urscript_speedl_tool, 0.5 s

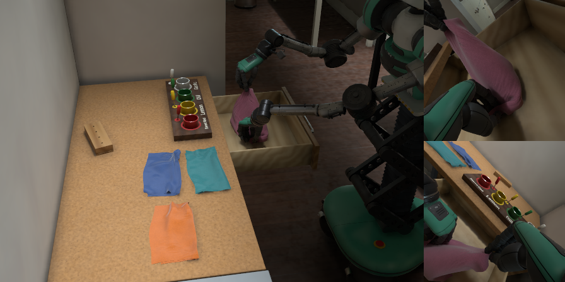R 122 908 1726, -9 100 -1, -92 -9 -37, 0, tips 13 44 123, 26 48 125, 3 49 125, -13 47 121, -28 49 110. L 147 1071 1592, -1 100 1, 39 1 -92, 0, tips 16 -42 121, 21 -56 124, 4 -58 124, -12 -56 121, -28 -58 109. Base. Camera 1763, -1 56 83, 100 1 0

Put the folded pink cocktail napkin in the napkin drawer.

speedl(in_tool([0.000, 0.000, 0.000, 0.00, 0.00, 0.00]), a=5) # right
rq_move(255) # right
set_thumb([0.000, 0.000, 0.000]) # right
set_index([0.000, 0.000, 0.000]) # right
set_middle([0.000, 0.000, 0.000]) # right
set_ring([0.000, 0.000, 0.000]) # right
set_little([0.000, 0.000, 0.000]) # right
speedl(in_tool([0.001, -0.005, -0.001, 0.00, 0.00, 0.00]), a=5) # left
rq_move(255) # left
set_thumb([0.000, -0.007, -0.002]) # left
set_index([0.001, 0.002, -0.001]) # left
set_middle([0.000, 0.003, -0.001]) # left
set_ring([0.000, 0.004, 0.000]) # left
set_little([0.000, 0.003, 0.000]) # left
set_base([0.000, 0.000, 0.000])
